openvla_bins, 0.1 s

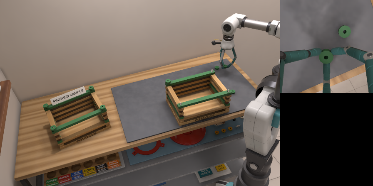R 546 -175 1723, 11 74 66, 68 -54 50, 23, tips 0 -18 199, 15 9 199, -16 10 199. Base. Camera 1144, -11 -74 -66

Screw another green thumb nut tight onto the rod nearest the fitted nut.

118 126 112 126 115 116 13 128 128 128 128 128 128 128 128 128 128 128 128
